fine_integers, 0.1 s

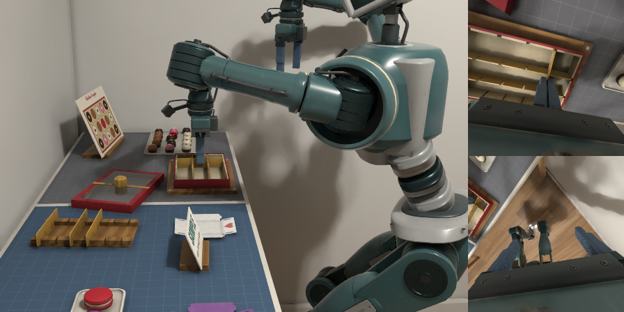R 352 -222 249, 0 0 -100, 0 -100 0, 110. L 475 63 31, 0 0 -100, 54 -84 0, 1. Base. Camera -235 1248 467, 44 -85 -30, -89 -46 2
35181,-22232,24881,31415,2,-1,11000,47467,6270,3090,-30147,-8760,40,111,0,0,0

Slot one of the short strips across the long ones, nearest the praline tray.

35198,-22228,24884,31414,2,-4,11000,47461,6276,2780,-30144,-8767,48,0,-4,2,1
